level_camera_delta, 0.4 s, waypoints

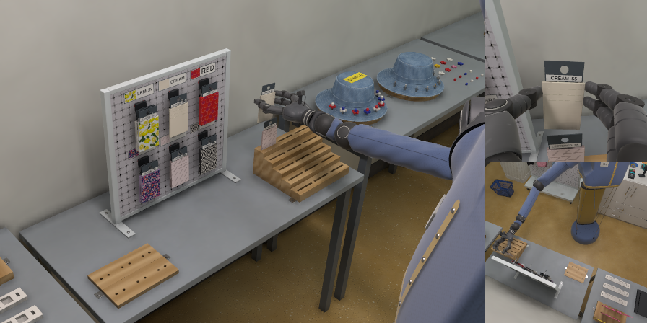R 147 1014 1923, -67 6 74, 74 12 67, 73, tips 0 -53 176, 15 42 178, -15 42 178. Base. Camera 2076, 3 56 83, 100 -5 0

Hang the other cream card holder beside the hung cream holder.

R393471395501499500485t500504499i500496500m500496500 B500500500
